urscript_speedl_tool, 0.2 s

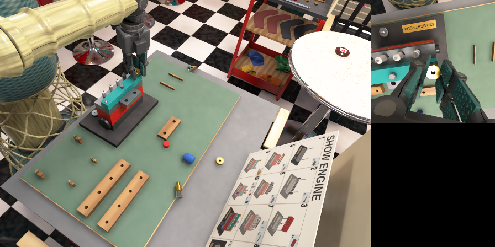R -105 543 610, 0 100 0, 83 0 56, 21. Base. Camera 724, 8 80 60, 100 -10 0

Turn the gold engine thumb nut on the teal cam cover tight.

speedl(in_tool([0.001, -0.002, 0.000, 0.00, 0.00, 0.22]), a=5)
rq_move(255)
set_base([0.000, 0.000, 0.00])
